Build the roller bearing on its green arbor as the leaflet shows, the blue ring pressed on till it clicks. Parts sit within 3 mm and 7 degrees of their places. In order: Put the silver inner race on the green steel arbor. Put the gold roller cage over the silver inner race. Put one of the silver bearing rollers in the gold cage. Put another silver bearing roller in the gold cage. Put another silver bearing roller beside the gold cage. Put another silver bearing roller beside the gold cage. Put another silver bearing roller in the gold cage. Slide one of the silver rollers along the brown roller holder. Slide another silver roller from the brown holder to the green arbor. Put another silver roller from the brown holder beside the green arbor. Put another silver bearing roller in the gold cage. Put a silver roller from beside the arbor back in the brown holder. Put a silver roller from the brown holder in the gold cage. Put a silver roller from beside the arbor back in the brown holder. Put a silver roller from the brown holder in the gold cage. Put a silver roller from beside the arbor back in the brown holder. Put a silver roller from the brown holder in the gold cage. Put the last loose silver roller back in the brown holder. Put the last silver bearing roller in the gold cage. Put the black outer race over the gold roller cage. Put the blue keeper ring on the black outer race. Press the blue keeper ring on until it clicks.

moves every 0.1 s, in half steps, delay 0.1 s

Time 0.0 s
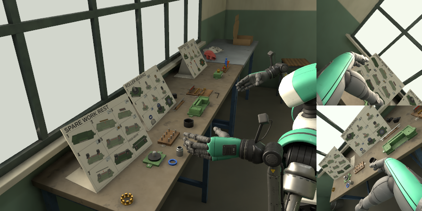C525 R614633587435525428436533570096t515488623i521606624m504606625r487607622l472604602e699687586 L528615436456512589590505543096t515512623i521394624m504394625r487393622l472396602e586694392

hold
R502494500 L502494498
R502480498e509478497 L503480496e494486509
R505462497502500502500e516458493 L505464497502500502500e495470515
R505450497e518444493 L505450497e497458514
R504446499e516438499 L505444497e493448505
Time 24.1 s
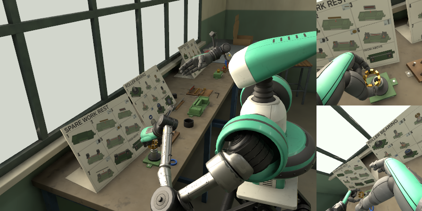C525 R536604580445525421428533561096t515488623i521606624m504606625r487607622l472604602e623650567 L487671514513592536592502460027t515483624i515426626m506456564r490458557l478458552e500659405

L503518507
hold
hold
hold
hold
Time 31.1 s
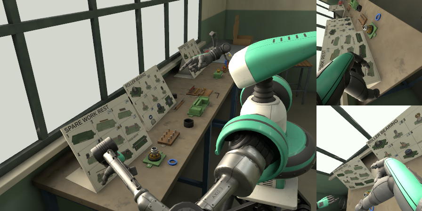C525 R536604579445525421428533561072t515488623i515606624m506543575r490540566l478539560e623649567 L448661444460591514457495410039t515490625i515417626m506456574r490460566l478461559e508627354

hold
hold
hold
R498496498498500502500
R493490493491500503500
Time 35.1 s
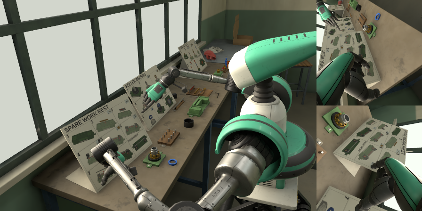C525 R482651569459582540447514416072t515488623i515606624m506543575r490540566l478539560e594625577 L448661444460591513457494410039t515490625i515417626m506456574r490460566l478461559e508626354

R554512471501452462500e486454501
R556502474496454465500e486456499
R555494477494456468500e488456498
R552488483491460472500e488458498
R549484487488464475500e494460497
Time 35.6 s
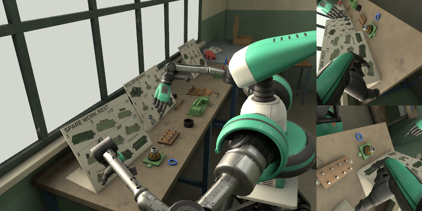C525 R499652561473594523496523403072t515488623i515606624m506543575r490540566l478539560e591611577 L448661444460591513457495410039t515490625i515417626m506456574r490460566l478461559e508626354

R545480490487468479500e494468497
R540474493487472483500e499466496
R538478495486476485500e496474497
R531474496488478490500e503472496
R527480497489482492500e500482498
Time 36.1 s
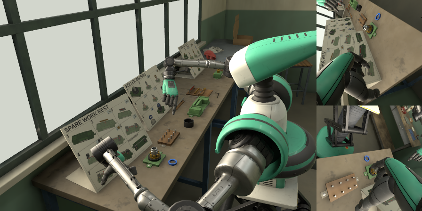C525 R510647559483598506524510403072t515488623i515606624m506543575r490540566l478539560e591603576 L448661444460591513457495410039t515490625i515417626m506456574r490460566l478461559e508627354

R520476500491486494500e501480496 Le500494500
R518488499493490495500e500490498
R512488500494492497500e500492498
R508490499e502490498
R504496499498498498500
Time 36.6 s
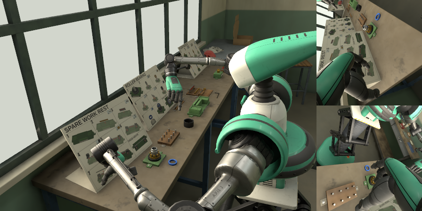C525 R514643558485599499533504406072t515488623i515606624m506543575r490540566l478539560e591599576 L448661444460591513457495410039t515490625i515417626m506456574r490460566l478461559e508626354

hold
hold
hold
R497516495t500504501i500497501
R492536490t500509502i500491502
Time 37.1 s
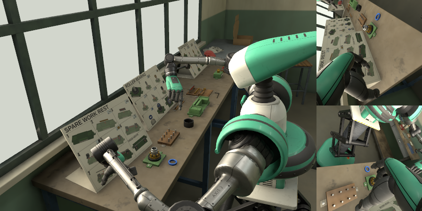C525 R514643558486599499533503406072t515488623i515605624m506543575r490540566l478539560e591599576 L448660444460591513457495410039t515490625i515417626m506456574r490460566l478461559e508626354

R483564481t500511501i500489501
R478586474t500513500i500488500
R475598469t500510500i500489500e474528497
R477600469500500502500t500511500i500488500e474524495
R480590474t500512500i500487500
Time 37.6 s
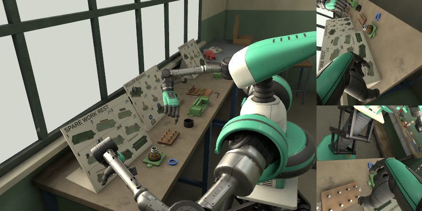C525 R508666552486599499533504406043t515507625i515585625m506543575r490540566l478539560e585606575 L448661444460591513457494410039t515490625i515417626m506456574r490460566l478461559e508626354

R485578481t500511500i500488500
R490560488t500510500i500488500
R495542495t500509500i500488500
R500520500t500509500i500490500
Rt500510500i500495500
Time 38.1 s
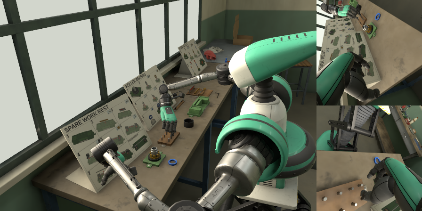C525 R506680549486599499533504406017t515523625i515566626m506543575r490540566l478539560e581612574 L448661444460591513457495410039t515490625i515417626m506456574r490460566l478461559e508626354

Rt500504499i500495499m500500499
Rt501517495i503481494m500500497r500500498l501500498
Rt500502500i500499500m499500500r500499500l501500500
R500500500t501512497i501491497m500500499r500500499l500500499
R498504500t499495501i498507502m500500501r500500501l500500501
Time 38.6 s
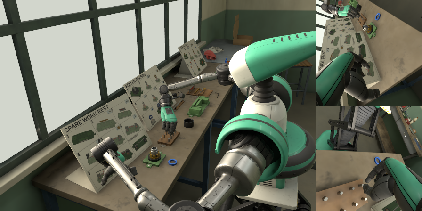C525 R506680549486599499533504406000t516535623i516555624m506543573r490540565l479539559e581612574 L448661444460591513457495410039t515490625i515417626m506456574r490460566l478461559e508626354

R496512499t500495501i499507502m500500501
R494520499t499493502
R492526499
R494526497e487504496
R496522497
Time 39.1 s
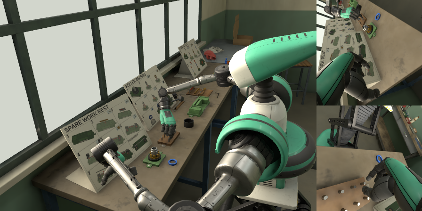C525 R505686548486599499533504406007t515531624i516562625m506544574r490540566l479539560e579614573 L448661444460591513457495410039t515490625i515417626m506456574r490460566l478461559e508626354

R498514500
hold
hold
Rt500503500i500498500
Rt500504499i500496499m500500499
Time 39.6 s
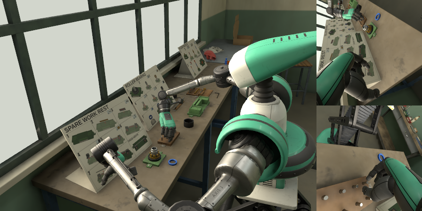C525 R504688548486599499533504406007t515531624i516561625m506544574r490540566l479539560e578614573 L448660444460591513457495410039t515490625i515417626m506456574r490460566l478461559e508626354

Rt501514496i502486495m500500497r500500498l500500498
Rt500502499i500497499m500500499r499500500l501500500
Rt501508498i501493498m500500499r500500498l500500499
Rt502513496i502486495m500500497r500500497l500500497
Rt502514495i503486494l501500497
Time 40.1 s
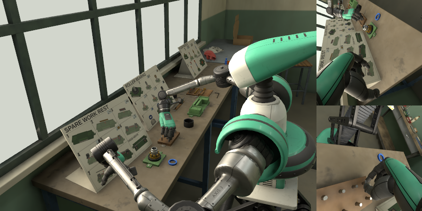C525 R504688548485599499533504406000t515541622i517553623m506544572r490540564l479539558e578614573 L448661444460591513457495410039t515490625i515417626m506456574r490460566l478461559e508626354

Rt502508497i502491496m500500497r500500497l501501497
Rt502502500i501495499m500500497r500500497l501501498
Rt501498501i499499500m500500497l500500498
R504502503t501497501i499500500m500500497r500501497l500500498
R504504503t502497501i499500500m500501498r500501499l500501499
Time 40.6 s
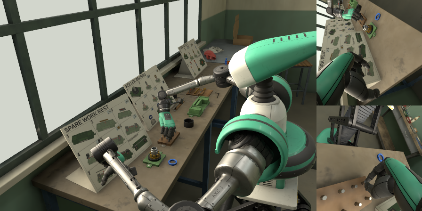C525 R504688548485599499533504406000t514541622i517553624m506544567r490540559l479540554e578614573 L448661444460591513457495410039t515490625i515417626m506456574r490460566l478461559e508626354

Rt501497501i500501500m500501500r500502500
Ri500501501m500500502r500501502l500500502
Rt500499501m500499503r500500502
Rt501499501m500499503r500499503l500499502
Rm500500503l501499502
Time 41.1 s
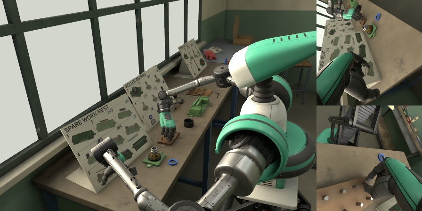C525 R504688548486599499533504406000t515537624i516556625m506544568r490541561l478540555e578614573 L448661444460591513457495410039t515490625i515417626m506456574r490460566l478461559e508626354

Rr500500502
Rt500502499i500498499m500500502l500500502
Rt500503499i500496499m500499500l500501500
Rt500503499m500500499r499500499l500500499
Rm500500498r499500498
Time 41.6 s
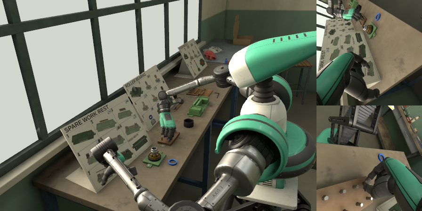C525 R504688548486599499533504406000t515538624i516556625m506543571r490541563l479540557e578614573 L448661444460591513457495410039t515490625i515417626m506456574r490460566l478461559e508626354

Rl500500499
Rm500500498
hold
Rl501500499
hold
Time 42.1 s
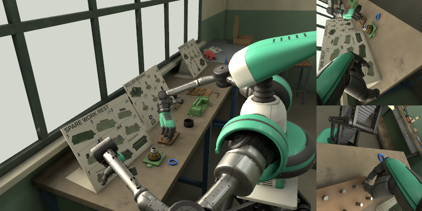C525 R504688548486599499533504406000t515538624i516555625m506544568r490541561l478540556e578614573 L448661444460591513457495410039t515490625i515417626m506456574r490460566l478461559e508626354

R500498500
R500496500r500501499
R500492500
R502492500i501497499
hold
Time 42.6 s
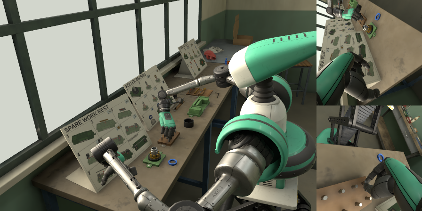C525 R504687548486599499533504406000t515539623i516554625m506544568r490541561l479540555e578614573 L448661444460591513457495410039t515490625i515417626m506456574r490460566l478461559e508626354

hold
hold
Ri500499500
Rt501500500i499500500
Rt500499500i500501500
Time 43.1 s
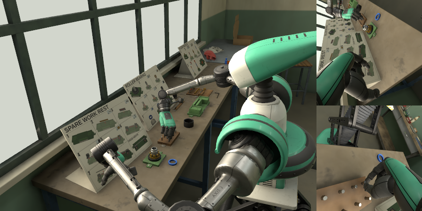C525 R504687548486599499533504406000t515539623i516555625m506544568r490541560l479540555e578614573 L448661444460591513457495410039t515490625i515417626m506456574r490460566l478461559e508626354

Rt500498500i500502500
Rt500497500i500502500
Rt500497500i500503500
Ri500503500
Rt500498500i499504500m500500502r500500501l500500501
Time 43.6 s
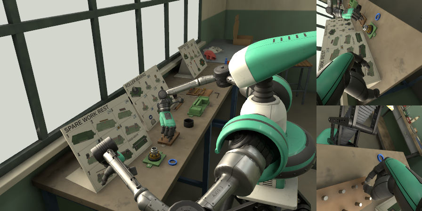C525 R504687548486599499533504406001t515535623i516558625m506544568r490541560l479540555e579614573 L448661444460591513457495410039t515490625i515417626m506456574r490460566l478461559e508626354

Rt500497501m500499503r500500502l500500502
Ri499503500m500499503l500500503
Rt500498501m500500502r500500502l500500502
Rm500500502r500500502l500500502
Rm500500502r500500502
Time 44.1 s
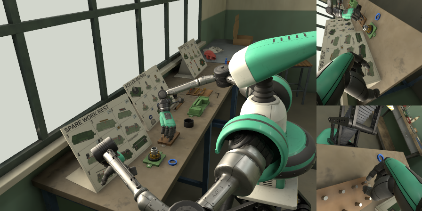C525 R504687548486599499533504406006t515532625i515562625m507543572r490541564l478540558e579614573 L448661444460591513457495410039t515490625i515417626m506456574r490460566l478461559e508626354

Rm500500502
Rr500499501l501499501
Rt500499500r500499501
hold
hold
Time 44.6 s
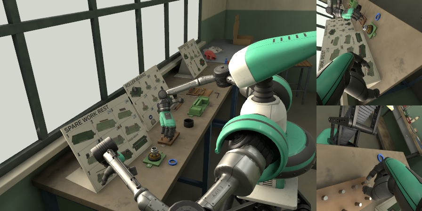C525 R504687548486599499533504406007t515531625i515562625m507543574r490540565l479539559e578614573 L448661444460591513457495410039t515490625i515417626m506456574r490460566l478461559e508626354

R502502500r500500501
R504504503
R506506503
hold
R502502500
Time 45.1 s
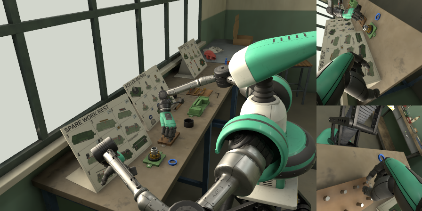C525 R505688549486599499533504406007t515531625i515562625m507543574r490540566l479539560e579614573 L448661444460591513457495410039t515490625i515417626m506456574r490460566l478461559e508626354

hold
hold
hold
Rt500506500i500495500
hold
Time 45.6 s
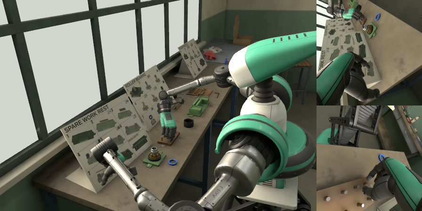C525 R505688549486599499533504406007t515531625i515562625m507543574r490540566l479539560e579614573 L448661444460591513457495410039t515490625i515417626m506456574r490460566l478461559e508626354

Rt501506500i501495500
Rt501505500i501495500
Rt500505500i500495500
Rt500503499i500497499
Rt501505498i501496498m500500498r500500498l500501498
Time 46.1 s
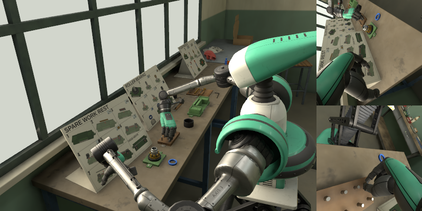C525 R505688549486599499533504406000t515538625i516557626m507543574r490540566l479539560e579614574 L448661444460591513457495410039t515490625i515417626m506456574r490460566l478461559e508626354

Rm500500497r500500497l500500497
Rt500507498i501493498m500500497r500500497
Rm500500497r500500497l500501498
hold
hold
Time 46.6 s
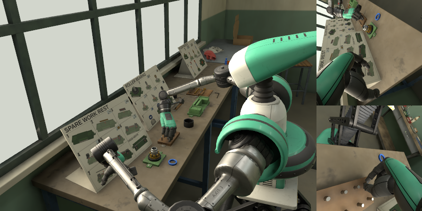C525 R505688549486599499533504406000t514539625i516556626m507543570r490540562l478540556e579614573 L448661444460591513457495410039t515490625i515417626m506456574r490460566l478461559e508626354

hold
hold
Rt502506498m500501499r500501499l501500499
R502496500
R502494500
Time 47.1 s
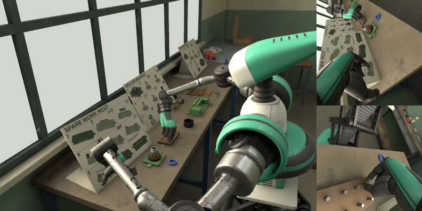C525 R505688549486599499533504406000t514538624i516556626m507544569r490541561l479540555e579614574 L448661444460591513457495410039t515490625i515417626m506456574r490460566l478461559e508626354

R502492502
hold
R502496500
hold
hold
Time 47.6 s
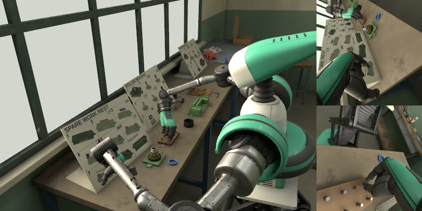C525 R505687549486599499533504406000t514539624i516556626m507544568r490541561l479540555e579614574 L448661444460591513457495410039t515490625i515417626m506456574r490460566l478461559e508626354

hold
R502504500
R500506500t502504499i501495499
R500506500t500501500i500498500
Rt500499500i500501500
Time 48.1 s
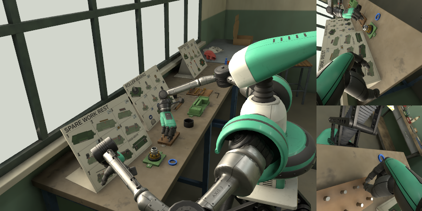C525 R505688549486599499533504406000t514538624i516556626m507544568r490541561l479540555e579614574 L448661444460591513457495410039t515490625i515417626m506456574r490460566l478461559e508626354

Rt500499500
Rt501498500i500502500
Rt501498500i500503500
Rt500495500i499505500m500500501r500500501l500500501
Rt500495500i499504499m500500502r500500502l500500502
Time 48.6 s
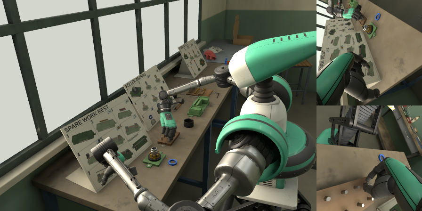C525 R505688549486599499533504406001t515536625i516559626m507544569r490541561l479540555e579614574 L448661444460591513457495410039t515490625i515417626m506456574r490460566l478461559e508626354

hold
Rm500500502r500500502l500500502
Rm500500502r500500502
Rm499500502r500500502l500500502
Rm499500502
